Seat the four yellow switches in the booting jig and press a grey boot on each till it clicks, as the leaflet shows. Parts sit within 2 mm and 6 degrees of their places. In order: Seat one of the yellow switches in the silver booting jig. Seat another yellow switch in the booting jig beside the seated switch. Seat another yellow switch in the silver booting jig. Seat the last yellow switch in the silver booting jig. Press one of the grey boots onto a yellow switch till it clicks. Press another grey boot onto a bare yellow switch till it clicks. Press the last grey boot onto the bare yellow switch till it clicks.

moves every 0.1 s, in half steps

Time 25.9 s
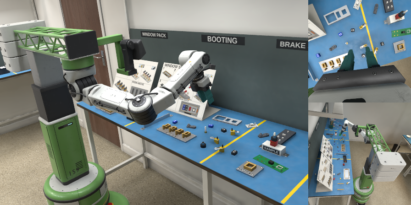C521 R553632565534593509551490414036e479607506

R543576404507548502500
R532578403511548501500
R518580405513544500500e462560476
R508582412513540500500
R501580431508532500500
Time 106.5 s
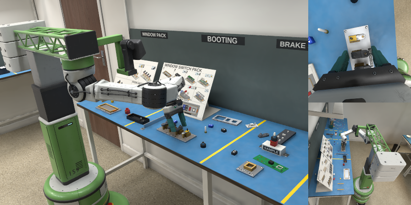C521 R516673587522594474424500435068e490600522

R500486500
R502464499502500499500
R505434496506502498500
R524424483513508494500
R553438462525518486500
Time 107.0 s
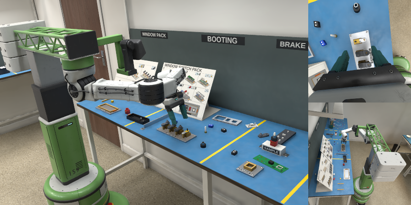C521 R519660585524595480422507438068e488594518

R579462444533526484500
R591478434533532484500
R589486432530532487500
R580490437526528488500
R559492454519520492500
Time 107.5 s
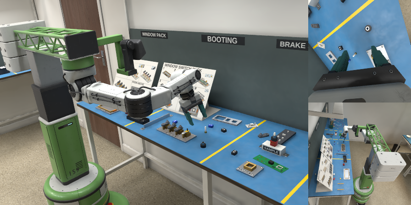C521 R539655570532595497412528463068e476599502

R534496475511514495500
R514498490505506496500
hold
R500498500502500499500
R501500502
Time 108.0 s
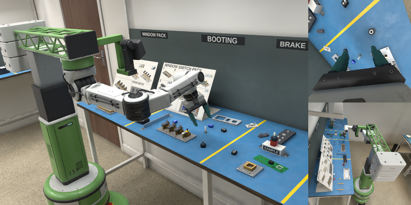C521 R544655566534594501410532470068e474601500

R500500500
hold
hold
B501500501
B505499504
B510497508
